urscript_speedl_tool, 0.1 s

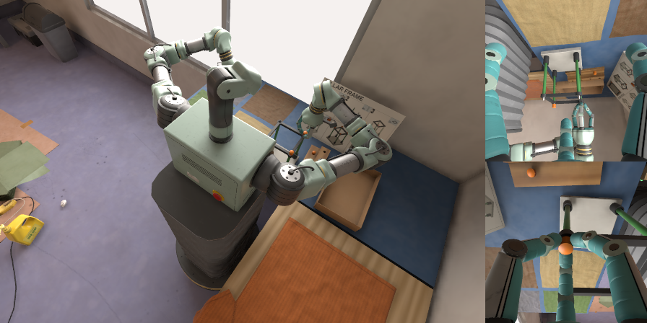R 345 859 702, 0 100 0, -88 0 -47, 14, tips 0 -15 146, 13 7 146, -13 7 146. L 39 825 914, 38 84 -39, 33 27 90, 142, tips 0 82 147, 71 -41 147, -71 -41 147. Base. Camera 1875, 6 85 53, 100 -7 0

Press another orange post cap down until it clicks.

speedl(in_tool([0.000, 0.000, -0.005, 0.00, 0.00, 0.00]), a=5) # right
rq_move(255) # right
set_thumb([0.000, 0.000, 0.000]) # right
set_index([0.000, 0.000, 0.000]) # right
set_middle([0.000, 0.000, 0.000]) # right
speedl(in_tool([0.000, 0.000, 0.000, 0.00, 0.00, 0.00]), a=5) # left
rq_move(0) # left
set_thumb([0.000, 0.000, 0.000]) # left
set_index([0.000, 0.000, 0.000]) # left
set_middle([0.000, 0.000, 0.000]) # left
set_base([0.000, 0.000, 0.00])
